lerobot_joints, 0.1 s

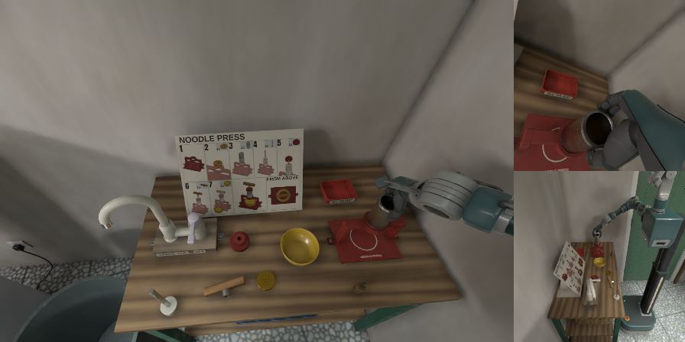R joints 41 89 -64 118 41 -54 73, 452 -400 1002, -1 1 -100, 91 -41 -1, 50, tips 11 13 124, 24 80 125, 5 75 124, -10 43 56, -22 42 51. Torso joints 823. Base. Camera 130 -13 1542, 66 -4 -75, -7 -100 0
{"j1.pos": 41.2, "j2.pos": 89.0, "j3.pos": -64.0, "j4.pos": 117.9, "j5.pos": 41.0, "j6.pos": -53.6, "j7.pos": 72.8, "grip.pos": 52, "thumb_x.pos": 11.3, "thumb_y.pos": 12.9, "thumb_z.pos": 124.2, "index_x.pos": 23.9, "index_y.pos": 80.3, "index_z.pos": 125.3, "middle_x.pos": 5.2, "middle_y.pos": 74.8, "middle_z.pos": 124.5, "ring_x.pos": -10.1, "ring_y.pos": 43.5, "ring_z.pos": 55.7, "little_x.pos": -21.9, "little_y.pos": 41.7, "little_z.pos": 50.7, "t1.pos": 823.0, "forward.pos": 0.0, "left.pos": 0.0, "turn_left.pos": 0.0}

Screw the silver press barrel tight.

{"j1.pos": 41.3, "j2.pos": 88.8, "j3.pos": -63.9, "j4.pos": 118.0, "j5.pos": 41.1, "j6.pos": -53.6, "j7.pos": 72.9, "grip.pos": 65, "thumb_x.pos": 14.8, "thumb_y.pos": 5.4, "thumb_z.pos": 124.2, "index_x.pos": 23.9, "index_y.pos": 88.4, "index_z.pos": 125.3, "middle_x.pos": 5.7, "middle_y.pos": 84.3, "middle_z.pos": 124.5, "ring_x.pos": -10.1, "ring_y.pos": 42.5, "ring_z.pos": 57.2, "little_x.pos": -21.4, "little_y.pos": 41.4, "little_z.pos": 50.9, "t1.pos": 823.0, "forward.pos": 0.0, "left.pos": 0.0, "turn_left.pos": 0.0}
